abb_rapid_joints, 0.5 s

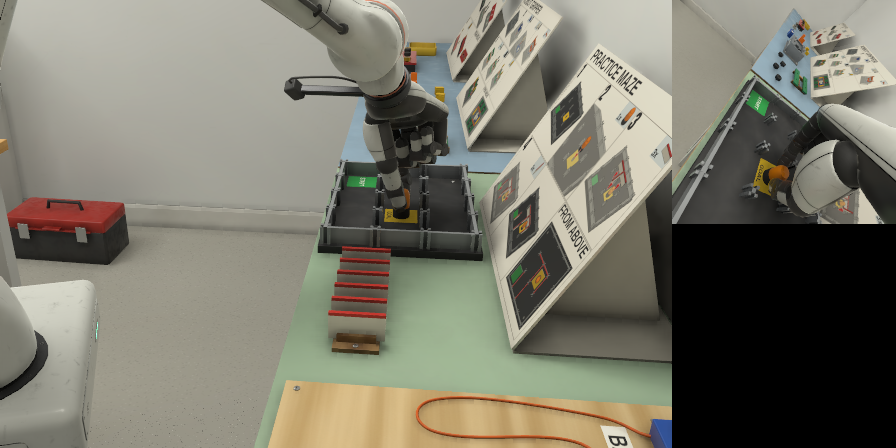R joints -13 16 108 37 35 -94, 636 221 49, 17 -6 -98, 51 86 3, 6, tips 22 48 176, 22 86 178, 10 64 89, -14 61 80, -31 59 73. Torso joints 377. Camera 297 -704 442, 23 88 -41, 97 -24 1
MoveAbsJ [-13.0,15.5,107.8,36.7,34.8,-93.8], vmax, fine, tool0;
g_MoveTo 5.6;
Set_thumb [22.0,47.9,175.6];
Set_index [22.0,86.1,177.5];
Set_middle [9.5,63.5,88.9];
Set_ring [-14.3,61.2,79.8];
Set_little [-31.1,59.2,72.6];
Set_torso [377.3];

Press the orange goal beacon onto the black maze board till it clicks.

MoveAbsJ [-12.9,15.2,107.5,35.3,35.6,-92.7], vmax, fine, tool0;
g_MoveTo 0.0;
Set_thumb [22.4,54.2,173.8];
Set_index [23.0,79.2,175.7];
Set_middle [9.2,63.7,89.6];
Set_ring [-14.6,60.8,79.8];
Set_little [-30.2,58.8,72.7];
